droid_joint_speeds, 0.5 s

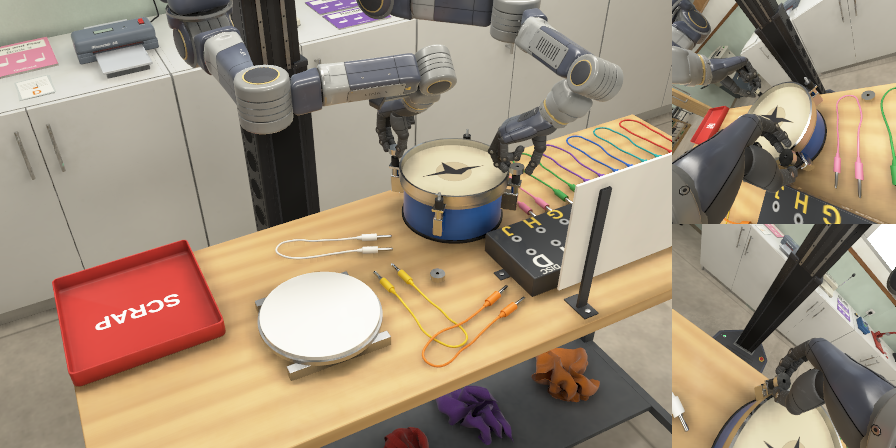R joints -1 89 -90 70 124 -100 -104, 351 56 139, 1 0 -100, -100 3 -1, 18, tips 15 31 124, 23 63 125, 6 66 125, -10 42 56, -22 42 51. L joints 23 88 -89 35 116 -114 -129, 538 214 136, 0 0 -100, 84 54 0, 29, tips 15 -25 125, 24 -69 125, 6 -69 125, -10 -40 66, -22 -39 60. Torso joints 597. Base. Camera 1361 -613 866, -71 37 -60, 50 86 -6

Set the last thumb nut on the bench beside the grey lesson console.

[0.26, 0.02, 0.06, 0.24, 0.05, 0.15, 0.32, 0.97, 0.000, -0.012, 0.005, 0.002, 0.006, 0.002, 0.000, 0.002, 0.001, -0.002, 0.002, -0.002, 0.000, 0.000, 0.000, 0.45, -0.05, 0.09, 0.54, 0.18, 0.57, 1.03, 0.94, 0.004, -0.026, -0.009, -0.003, 0.009, -0.003, -0.001, 0.009, -0.004, 0.000, 0.000, -0.006, 0.001, 0.000, -0.006, -0.002, 0.000, 0.000, 0.000]
